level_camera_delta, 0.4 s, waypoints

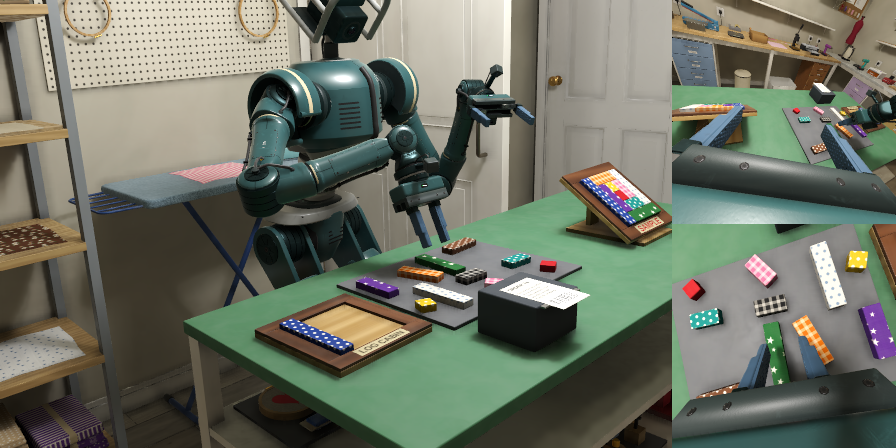R 177 403 1287, 28 89 -36, -79 0 -61, 40. L 408 221 1639, 25 28 -93, -96 -5 -27, 110. Base. Camera 481, -1 27 96, 100 5 0

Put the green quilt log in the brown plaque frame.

R511522522500500500500 L500500500 B500500500
